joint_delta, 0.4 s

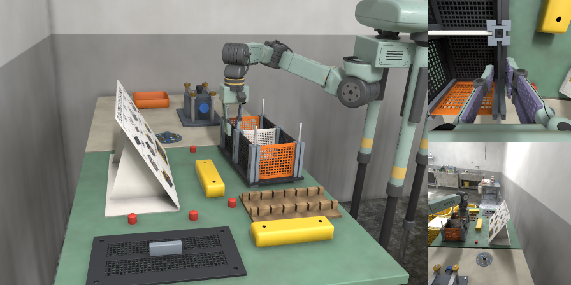R joints 47 102 -79 112 -75 96 -38, 663 80 117, 0 0 -100, 97 25 0, 20. Torso joints 597. Base. Camera 773 1360 549, -4 -93 -35, -100 3 2

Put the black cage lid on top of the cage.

R499508511494511508498500
